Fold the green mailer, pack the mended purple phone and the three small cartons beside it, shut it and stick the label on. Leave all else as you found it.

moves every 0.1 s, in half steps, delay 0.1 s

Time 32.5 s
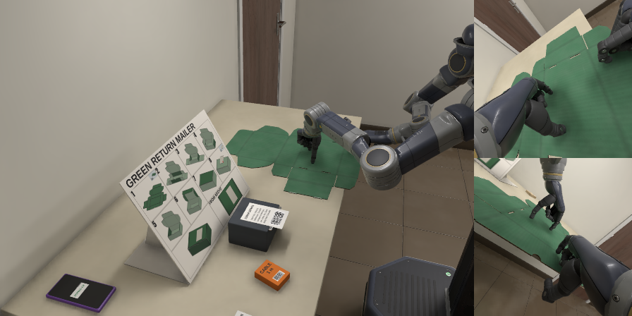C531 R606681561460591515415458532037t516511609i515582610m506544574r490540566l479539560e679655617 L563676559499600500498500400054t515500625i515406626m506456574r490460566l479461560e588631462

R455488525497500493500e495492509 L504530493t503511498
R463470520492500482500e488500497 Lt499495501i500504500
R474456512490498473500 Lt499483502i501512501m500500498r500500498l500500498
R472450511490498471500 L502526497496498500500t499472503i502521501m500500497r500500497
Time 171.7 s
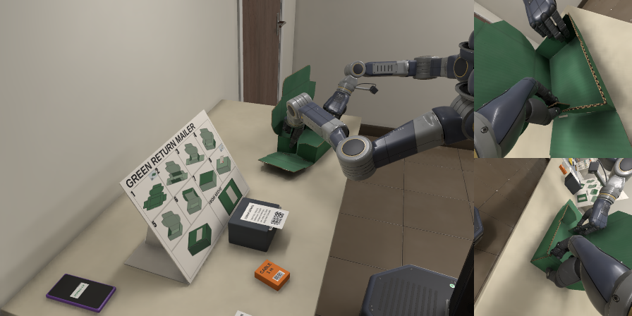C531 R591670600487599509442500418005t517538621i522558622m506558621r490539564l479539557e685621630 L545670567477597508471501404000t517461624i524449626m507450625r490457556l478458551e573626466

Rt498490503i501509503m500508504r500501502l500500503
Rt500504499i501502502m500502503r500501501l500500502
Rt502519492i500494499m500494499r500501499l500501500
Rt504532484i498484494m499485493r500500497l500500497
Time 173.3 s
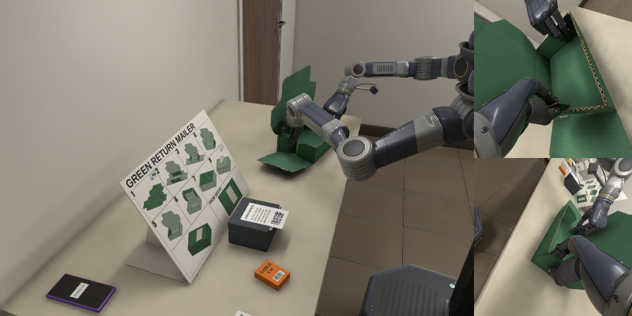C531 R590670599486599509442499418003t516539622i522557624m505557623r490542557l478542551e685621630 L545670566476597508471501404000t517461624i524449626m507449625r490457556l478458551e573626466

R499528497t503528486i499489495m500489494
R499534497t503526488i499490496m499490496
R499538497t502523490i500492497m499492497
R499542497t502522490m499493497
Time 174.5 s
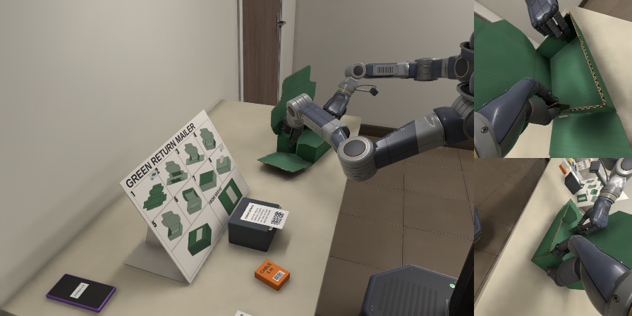C531 R590671599487599509442500418005t516537622i523557624m506557622r490543556l478542551e685622630 L545670566477597508471501404000t517461624i524449626m507450625r490457556l478458551e573627466

R498420496498502499500i500500499m499500500r500500499e492452514 Lt504462479i494520490m497517490
R490412489498514499500t500499500i500500499m499500499e486450512
R479430481495524497500e479458508
R471460478493530496500t500492500i500509501m500508501r500499502l500499502
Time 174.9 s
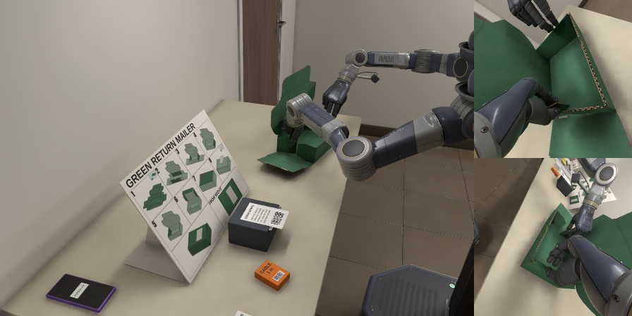C531 R588655597489599508435499424007t516535623i523558623m505557622r490543555l478542551e682612632 L545670566477597508471501404000t515461624i523449626m506450625r490457556l478458551e573627466

R467482478495534497500t499492501m501508502r500498506l500499503 Lt504470486i496516493m499513492
R468494476496536495500t499488502i501511502m501512503r500498504l501497504 L502508497t501489497i499505498m500505498
R468498476495536497500t499494501i501506501m501507502r500498506l501499505 L500496496t500501500i501499500m500499500
R468498476493536496500t500494501i501506501m500506501r500499505 L499458495t501502500i501498500m501498500
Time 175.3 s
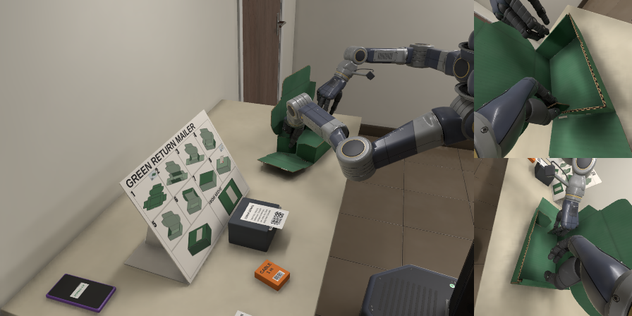C531 R580652593494600506417498444030t515524624i524569625m506569625r490541561l479539555e676608632 L545669566477597507471500404000t515463625i523449626m506449625r490457556l478458551e573626466

R470498475493536496500i500503500l500500503e466478494 L500420493t500499500i501500500m500500499e486460496
R472498476495536497500t500497500i500503500m500503500r500500502e465476493 L492410470506498494500t500500499i500499500m500500499e487464478
R472502476495534497500t500497500i500502500m500503500r500500502l500500502e461484491 L484424441511496486500t500503499i500495500m500496499r500500501e497484459
R470520475495534497500t500498500i500502500m500502500 L474444419515496479500t500512499i500485501m500486499r500502504l501501504e507506446
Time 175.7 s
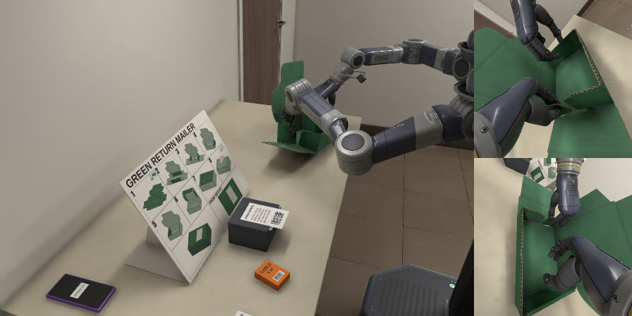C531 R574652588499600502405499468038t515520624i524573625m506573625r490540565l478539558e668604631 L543653560482598511473505404004t515465624i523447626m506445625r490457556l478458551e571620461

R470540475495532497500 L468460409518496474500t500506500i500494500m500492500r500501504l500501503e513516443
R481564484497522498500 L466470405519494472500t500509500i500490499m500489500l501503504e517518445
R496580495 L465476410520494475500t500503501i500495499m500496501r500502504l501502503
R503574499 L465492421525494482500t500511500i500487499m500489500l501501503
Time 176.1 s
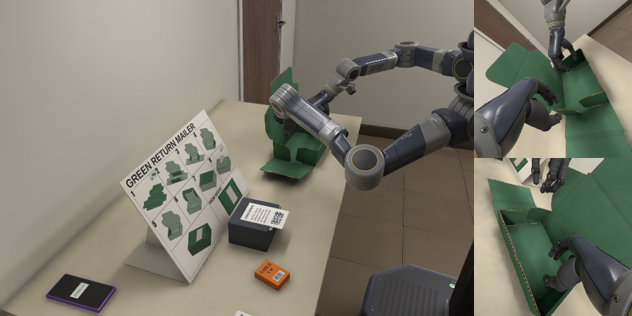C531 R569665584501600500401501484040t515519624i524574625m506574625r490540566l478539559e663609628 L536645540500597525479524405027t515475624i523434625m506432625r490459561l479461556e575624448

R504560500 L464514435530494485500t500517500i500482500m500484500r500502503
R503546499e499522495 L463540448529492490500t500514500i500484500m500485500r500500502l500500502
R502536501e498512496 L468562460527494493500
R502530501 L479574476518496497500r500499502
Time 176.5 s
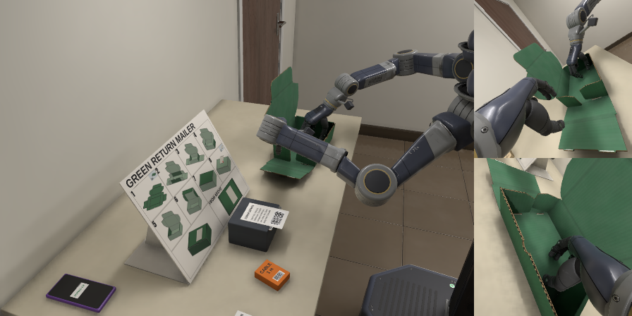C531 R569676584501600500401501484040t515519624i524574625m506574625r490540566l478539559e663614627 L529650530506590544486544411058t515490624i523417625m506417625r490461564l479461558e580632444

R503528499 L492576490508498498500l500499501e514526511
R504532500 L498568499
Rt501502500 L499556502
L498532503499500502500
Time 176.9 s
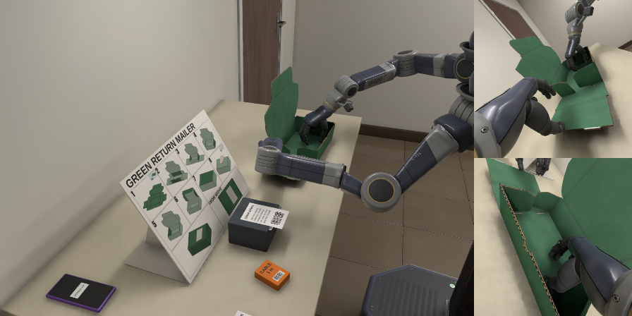C531 R569676584500600500401500484041t514518624i524574625m506574625r490540566l478539559e662615627 L527667528507586550488550414060t515491625i523416625m506416625r490460566l478461559e584640447

Ri500501501 L498510503
Rt501506500i500499500m500499500
Rt502512499i500497500m500496500r500500497l501500498
Rt502518497i499494499m500493498
Rr500500497l501500497
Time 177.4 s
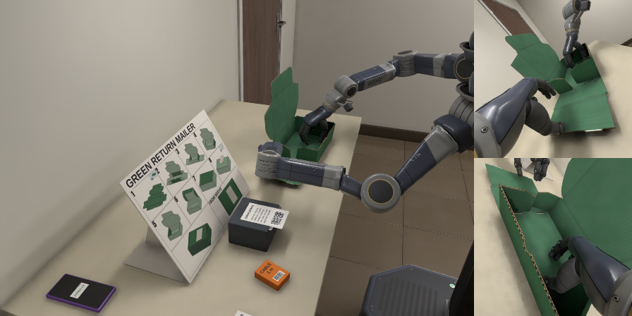C531 R569676584500600500401500484040t514517624i524573625m506571625r490540565l479539558e662615627 L527668528507587550488550414060t515491625i523416625m506416625r490460566l478461559e584640447

Rt502516498m500498499r500500497 L499500502
Rt502510499i500496500m500502501r500500497l500500498 L496500502
Rt501504500i500498500m500504501r500500497l500500498
Rt501502500i500499500m500504501r500500497l500500498 L498500503
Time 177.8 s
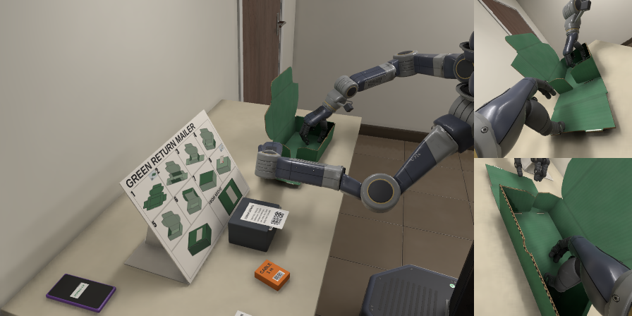C531 R569676584499600499401499484033t514523623i523573625m506568624r490540561l479540556e663615627 L526668528507587550488550414060t515491625i523416625m506416625r490460566l478461559e584640447

Rt501501501m500503501r500501498l500501498
Rt501500501i500500501m500502501r499502500l500501500
Rt501499501m500502501r499501502l500500501 L498494492500498500500
Rr500500503l500499502 L496482475500494500500
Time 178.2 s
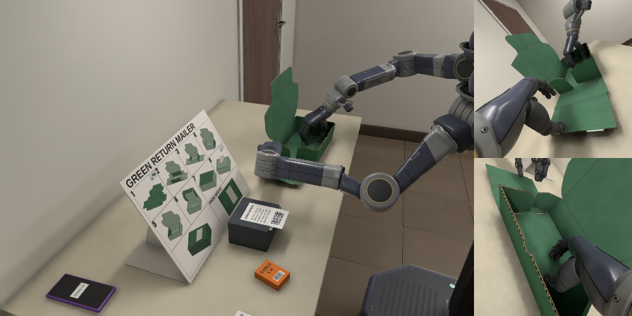C531 R569676584500600499401499484034t514523623i523573625m506571624r490541559l479540554e663615627 L526668528507587550488550414060t515491625i523416625m506416625r490460566l478461559e584640447

Rt501499501l500499502 L500482461500488500500
Ri500501500r500500502l501500502 L512498456500480500500
Rt501498501m500502500r500500502l501500502 L517520464500480500500
L512538479501486498500e536526482
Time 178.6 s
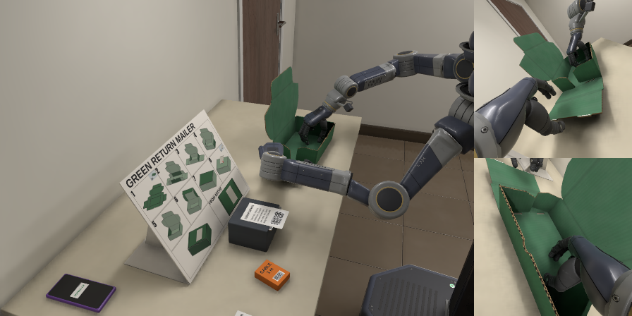C531 R569676584499600499401499484035t514522623i523572625m506572625r490541562l479540556e663615627 L527666519501587550498550413060t515491625i523416625m506416625r490460566l478461559e592646439

L506540494e519514495
Ri500501501r500500501l500500501 L502524501
hold
hold
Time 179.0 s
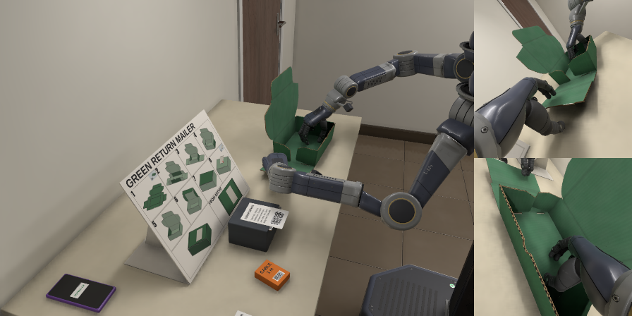C531 R568676584500600500401500484035t514522623i523572625m506573624r490541564l479539558e662615627 L528672518499586550502550414060t515490624i523416625m506416625r490460566l478461559e595648438

L508500518
L516500535
L521498543
L520492540
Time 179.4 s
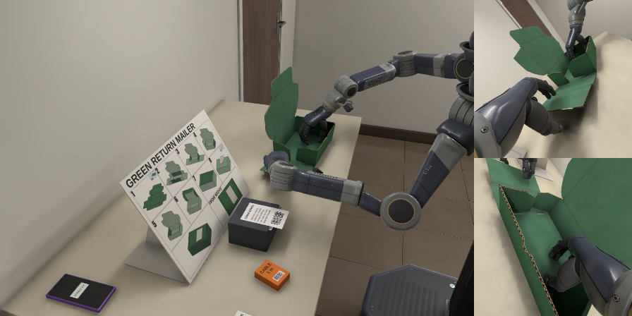C531 R568676584499600499401499484035t514522623i523572625m506573625r490541564l479539558e662615627 L531672522499587550502550413060t515491625i523416625m506416625r490460566l478461559e595649440

L515464534496502500500
L513436529493504500500e473470491
L516424533490506501500
L519428539488506500500
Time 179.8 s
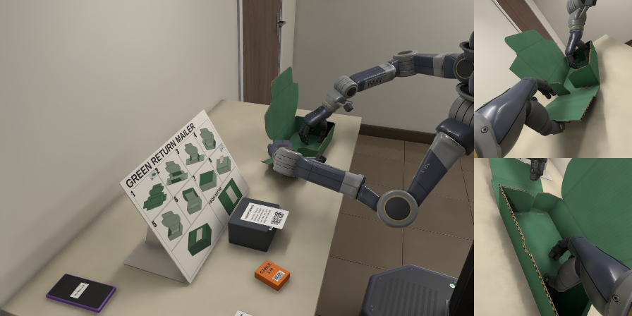C531 R568676584499600499401499484035t514522623i523572625m506573625r490541564l479539558e663615627 L534663529500588547500547412060t515491625i523416625m506416625r490460566l478461559e590644439

L524436549487508499500
L526444558486508501500
L531454565486508501500
L534462569486508501500e458454535
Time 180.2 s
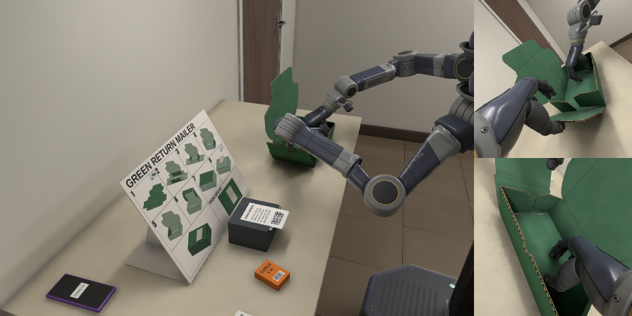C531 R568676584499600499401499484036t514522623i523572625m506573625r490541564l479539558e663615627 L540649540502593537494537407061t515491625i523416625m506416625r490460566l478461559e581635444

L536472573487508502500t501499500e462454540
L534482572487506502500e469462544
L522492546493504500500
L504500509t501498500
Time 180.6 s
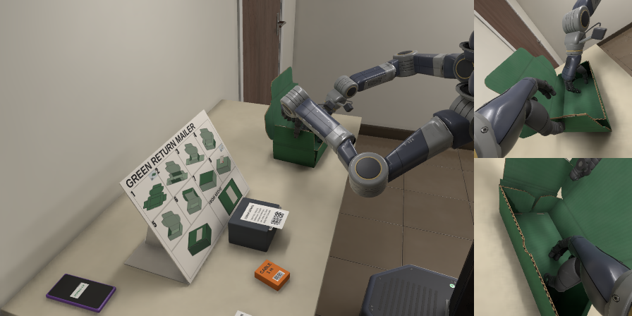C531 R568676584499600499401499484036t514522623i523572625m506573625r490541564l479539558e663615627 L547644553503596528489528405061t515492625i523416625m506416625r490460566l478461559e575627452

L483508466507496500500
L466514436513494498500
L460516423514492499500e534534450
L462514424514492499500e532528454
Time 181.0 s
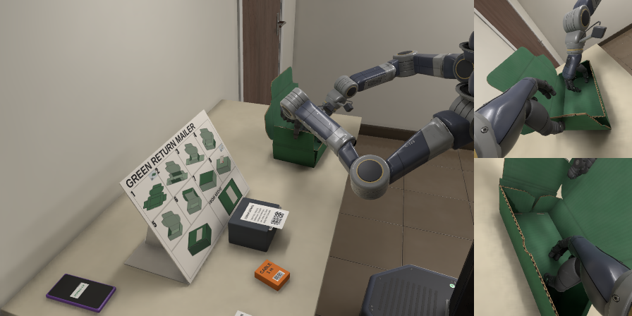C531 R568676584499600499401499484035t514522623i523572625m506573625r490541564l479539558e663615627 L543646546503594533492533406060t515491624i523416625m506415625r490460566l478461559e580632445

L467488434510494499500
L471458443507496500500
L475440452504498500500t499500500
L477438461503498499500
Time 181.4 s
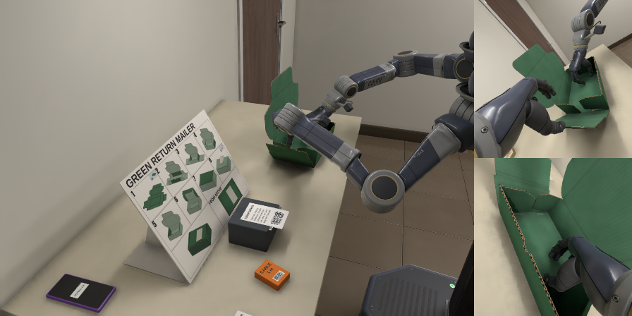C531 R568676584499600499401499484035t514522623i523572625m506573625r490541564l479539558e663615627 L536640532501591541496541409060t515490625i523416625m506415625r490460566l478461559e582632439

L487460478
L497486493
hold
hold
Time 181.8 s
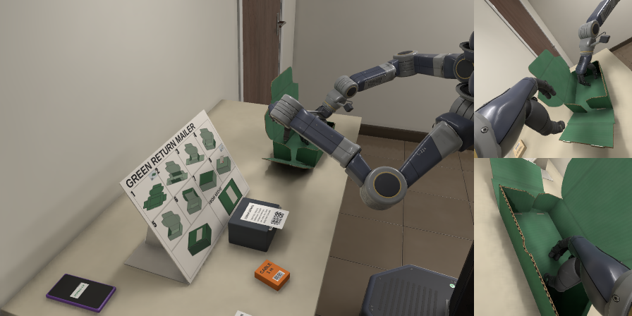C531 R568676584499600499401499484035t514522623i523572625m506573625r490541564l479539558e663615627 L533633527501591541497541409060t515490624i523416625m506415625r490460566l478461559e581630438

hold
hold
L501502503
L501504503
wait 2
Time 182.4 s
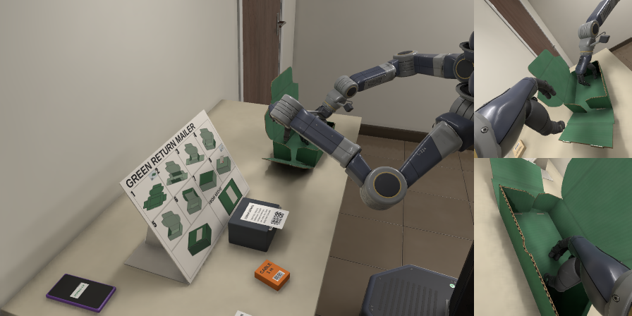C531 R568676584499600499401499484035t514522623i523572625m506573625r490541564l479539558e663615627 L534634527502591541497541409060t515490624i523416625m506415625r490460566l478461559e581630438

L499500502
hold
L499510483496498502500t500506500i500495500m500495500e506498485
L496530449488494505500e520502466
L494544424484492504500t500508500i500493500m500493500e531510456
L494550417483490506500t501507500i500493500m500493500e534512455
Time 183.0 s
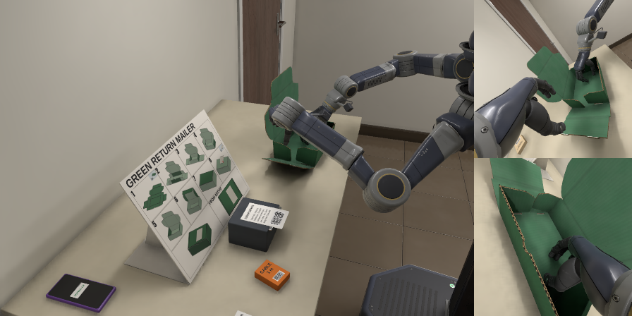C531 R568676584499600499401499484035t514522623i523572625m506573625r490541564l479539558e663615627 L533637522499593538498538407068t514494625i523412625m506412625r490460566l478461559e583630434

L494552420483490506500t501507500i500493500m500493500
L495554423483490506500t500508500i500492500m500492500
L496564437485492505500t500507500i500493500m500493500
L496580460489496503500e532528489
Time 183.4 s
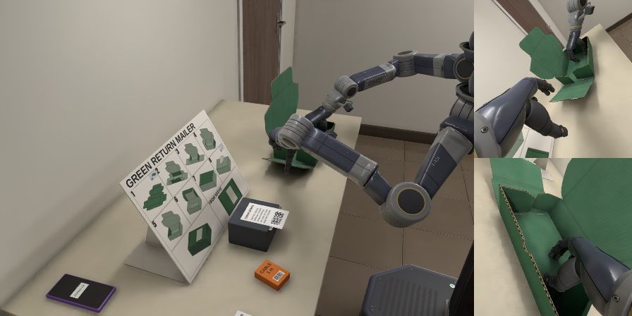C531 R568676584499600499401499484035t514522623i523572625m506573625r490541564l479539558e663615627 L531648503492596525504526403086t515504625i524402625m507403625r490460566l478461559e591634425

L497592482e528532500
L499598495e527538509
L506574513e517530515
L515530537499506502500e501514514
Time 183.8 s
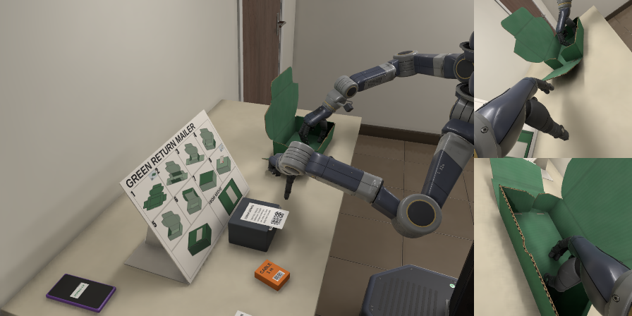C531 R568676584499600499401499484036t514522623i523572625m506573625r490541564l479539558e663615627 L531670498491597521505521402095t515508624i524398625m507399625r490460566l478461559e599642425

L521498554499510502500t500496501i500502500m500502500e488502516
L519486558502510501500t500483503i500508502m500509500r500500498l501500499e483498518
L516482556505512499500t500496500i500505500m500505500r500500501l501500500e480496518
L516478556507514500500t500500499m500505500r500500501e479496520
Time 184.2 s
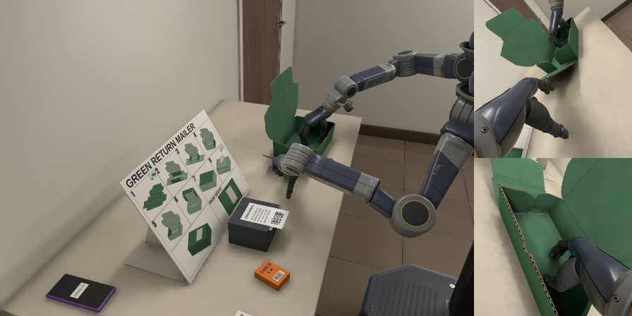C531 R568676584499600499401499484036t514522623i523572625m506573625r490541564l479539558e662615627 L535670508491597522498522403080t515499626i524403626m506404625r490460565l479461559e595642429

L514474555510514499500t500498498i500507499m500510500r500500501e478494522
L510472553513516498500t500493499i500510499m500511500
L510472550513520498500t500490500i500510500m500512500
L512474551513522498500t500489500i500511500
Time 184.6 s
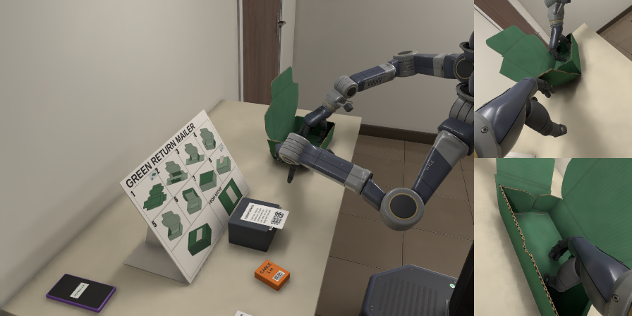C531 R568676584499600499401499484036t514522623i523572625m506573625r490541564l479539558e663615627 L538665519495595529489529405069t515496625i523411626m506414625r490460566l479461559e591641433

L513476552515524498500t500489500i500505500m500505500
L513482552517526494500i500505500m500504500
L515486553517528494500t500498500i500504500
L517488554517526494500t500498500i500503500m500503500
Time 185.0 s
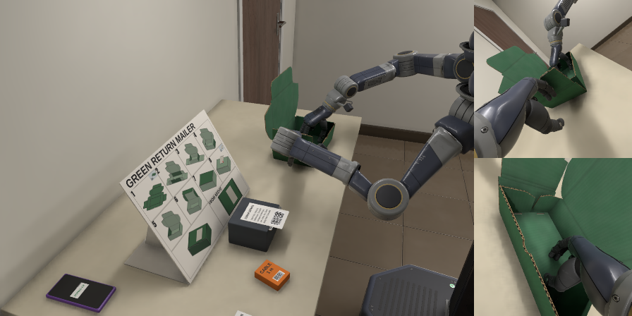C531 R568676584499600499401499484036t514522623i523572625m506573625r490541564l479539558e663615627 L541659532506591542471541414047t515484625i523421626m506423625r490460566l479461559e584639444

L519494553515520495500t501486498i500508499m500507498r500500497l500500498e483494541
L523500555512512495500t502475495i499513498m500511497e491500532
L524508554507506497500t500502500i500499500m500496500r500500501l500500501
L525522552500502500500m500490503r500500502
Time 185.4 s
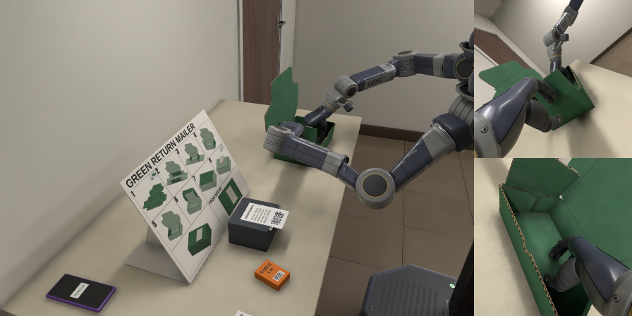C531 R568676584499600499401499484036t514522623i523572625m506573625r490541564l479539558e663615627 L546658544515585550462551423018t516467622i523433624m506434623r490460564l479461558e582639452

L521530543488500505500t499513502i501489502
R508530502501500498500 L517530531474500508500i502487503
L510524518467502513500t500496500i501499501m500502500
L507522509466502515500t501487498i500508499m500507498r500500498l500500498
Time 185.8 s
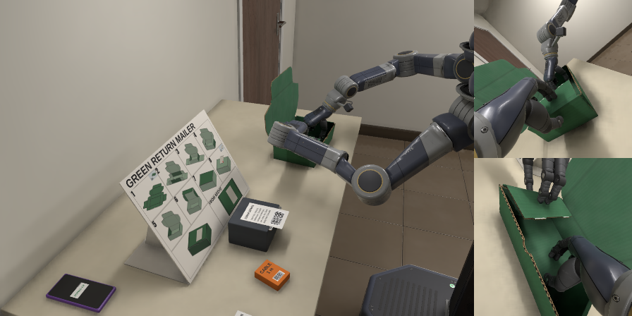C531 R568676584499600499401499484035t514522623i523572625m506573625r490541564l479539558e663615627 L550662550513590542460543420042t515480624i524424625m506422626r490460566l479461560e581639455

L506526506465500516500t501486498m500507499r500500497e480466507
L505530503468498518500t500494499i499505499m500503500l500500497e483470506
L505530503477498523500r500499498e492484498
L501524505492498530500t501496499e503502483
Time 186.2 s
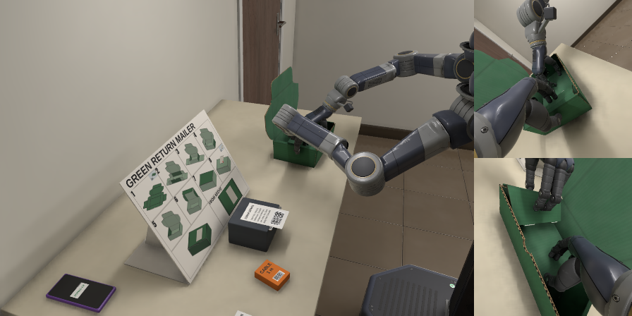C531 R568676584499600500401499484035t514522623i523572625m506573625r490541564l479539558e663615627 L550666550501598519456518412030t515474624i524429625m506428624r490460564l478461558e576632457

L500518504502498536500t501493499i500502500m500502499
L499516502506498536500t501491498i500503500m500503499
L497512501503498534500t500491498i500504500m500503499r500500499
L496510500492498533500t500490498i500505500m500503500
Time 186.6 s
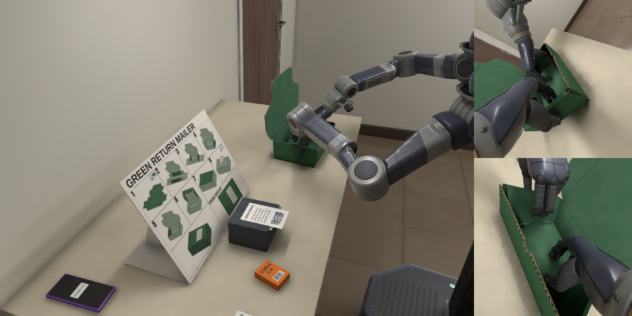C531 R569676584499600500401499484035t514523623i523572625m506573625r490541564l479539558e663615627 L549669551474595518455504411028t516473623i523430625m506430624r490459563l478461557e579634451

L494508499488500523500t499490498i500505499m500503500l501499499
L496506500493500512500t499490498i499506499m500503500r500500499
Lt499489498i499507499m500504499
Lt499488497i499507499m500504499l500500499
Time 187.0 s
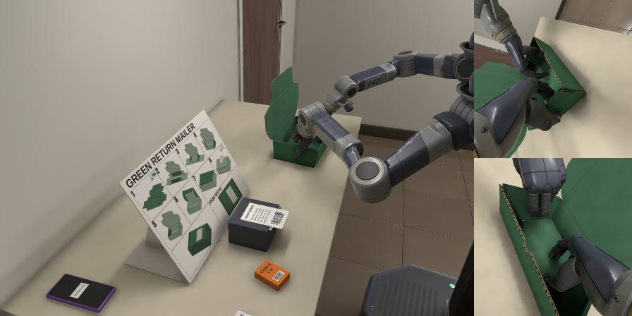C531 R569676584499600499401499484035t514523623i523572625m506573625r490541564l479539558e663615627 L549670550461591513455493411021t516469623i523433625m506434624r490459561l479460556e578632450

L496502502t499487497i499508499m500504499r500500499
Lt500486496i499508498m500504499
Lt500485495i499509498m500504499
Lt500483495i499509498m500505499r500499499
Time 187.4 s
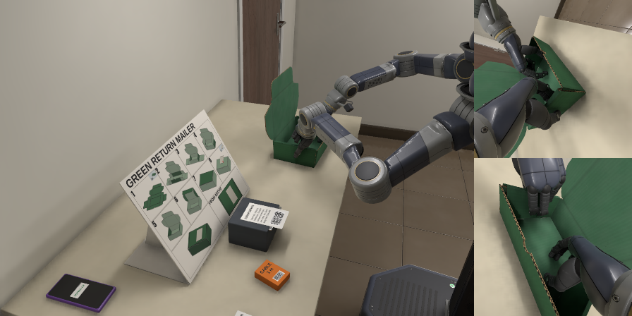C531 R569676584499600500401499484035t514523623i523572625m506573625r490541564l479539558e663615627 L548670550461591512455493411016t516467623i523435625m506437623r490459561l479460555e578632450

Lt500482494i499510497l500500499
Lt500481493i499511497m500506498
Lt500479493
Lt500479492m500506497r500500499
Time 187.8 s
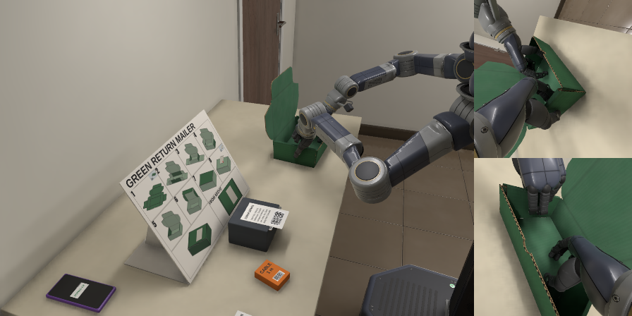C531 R569676584499600500401499484035t514523623i523572625m506573625r490541564l479539558e663615627 L548670550461591512455493411014t516467623i524437625m506439623r490458560l478460554e578632450

Lt500478492
Lt500478491i499510497m499506498l500499499
Lt500477491m499506498
Lt500477490r499500499
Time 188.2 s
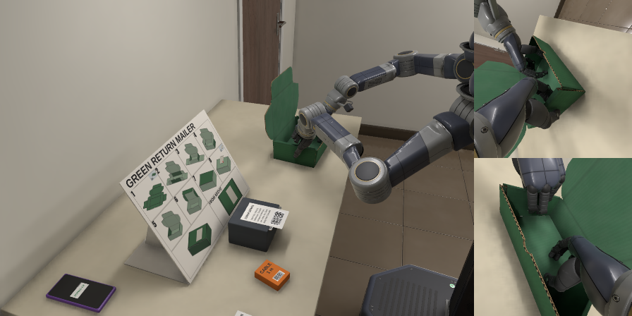C531 R568676584499600500401499484035t514522623i523572625m506573625r490541564l479539558e663615627 L548670549460591512455492411009t516464623i524440624m506441622r490458559l478459553e578632450

Lt501476490i498509497
Lt501474488i498511496m500509496
Lt502474488r500499499l501500499
Lt502473487i498510496m500509496
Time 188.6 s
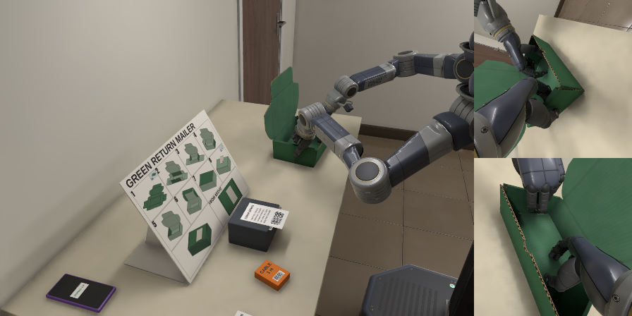C531 R568676584499600500401499484036t514522623i523572625m506573625r490541564l479539558e663615627 L548670549460591512455492411004t515462622i523443624m506443622r490458558l479459552e578632450

Lt502471487i498510496
L502498508503500495500t502470486i498511496m499509496r500500499
L501494505503500490500t503470485
L500492504503500488500t503469484i498512495m499511495l500499499
L498490503503502488500t503469484i498513495m500512494r500499499
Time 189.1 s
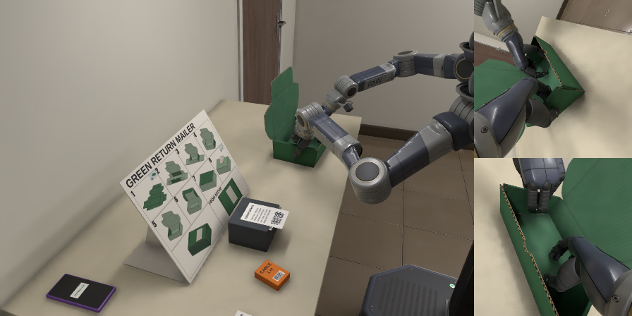C531 R568676584499600500401499484036t514522623i523572625m506573625r490541564l479539558e663615627 L548670549466593513455496411004t515461622i523443624m505443623r490458557l479459552e578632451

Li498514494
hold
hold
L501500505500498500500
L501508505499498502500
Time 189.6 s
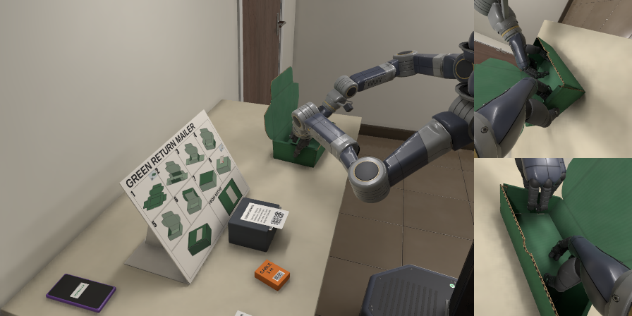C531 R568676584499600500401499484036t514522623i523572625m506573625r490541564l479539558e663615627 L547670549469594513454497411003t516461622i524443624m506443623r490457556l478458551e578632451

L501514505496500502500t502472486i497512495m500511494r500500499e498496503
L501520505t501474488i497510496m500510495e497496505
L500526504496500500500t501477489i498509496m499508496
L501530503t503478490m499506498
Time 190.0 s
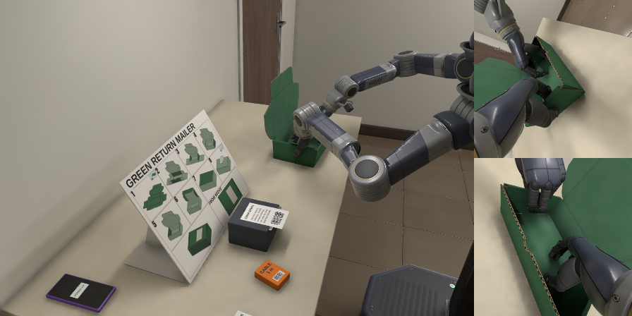C531 R569676584499600500401499484035t514523623i523573625m506573625r490541564l479539558e663615627 L548671549467593512455495411003t515461622i523443624m507443622r490457556l478458551e577631451

L500536504t503481492i499508497m499505498
L498538503t504479491
L499532502t504476490i498509497m500506498
Lt505474489m500506498
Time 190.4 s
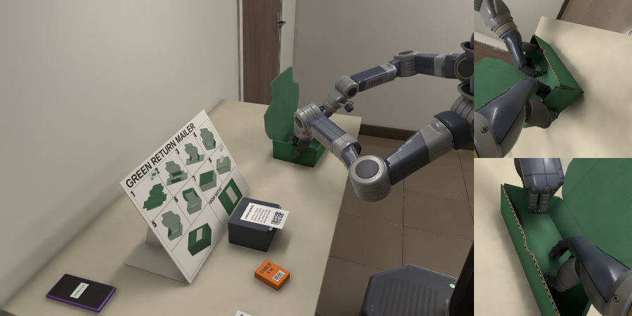C531 R569676584499600500401499484035t514524623i523573625m506573625r490541564l479539558e663615627 L548672549466593512455495411004t514463622i523444623m505444622r490457555l478458551e578632452

Lt505473488i498509496m500507497
hold
Lt505474489m500506498
Lt505473488
L499528502t504479492i499507498m500505499
L499516502501502498500t501493498i500502499m500502499
L498502499505502499500t500501500i500499500m500499500
L498488499508502498500t500502500i500498500m500498500
